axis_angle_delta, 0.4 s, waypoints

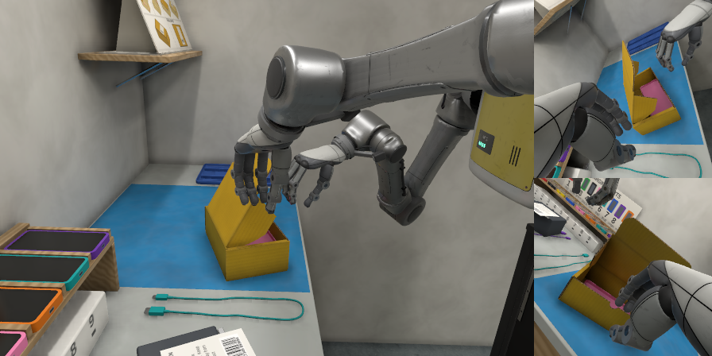R 511 -79 966, 32 12 -94, 88 32 34, 28, tips 15 29 134, 25 73 135, 6 73 135, -12 73 131. L 593 165 1066, 0 -1 -100, -51 86 -1, 22, tips 15 -32 134, 25 -69 135, 7 -70 135, -11 -71 132. Base. Camera 591 745 1316, 0 -94 -34, -100 -1 3

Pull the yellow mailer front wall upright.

right position: 5.8 2.3 -2.1; rotation: -0.33 0.94 0.00 3.5; gripper: 2.8; thumb: 0.0 -0.1 0.0; index: 0.0 0.0 0.0; middle: 0.0 0.0 0.0
left position: 0.1 0.0 0.0; gripper: 2.1; thumb: 0.0 -0.1 0.0; index: 0.0 0.0 0.0; middle: 0.0 0.0 0.0
base: 0.0 0.0 0.0
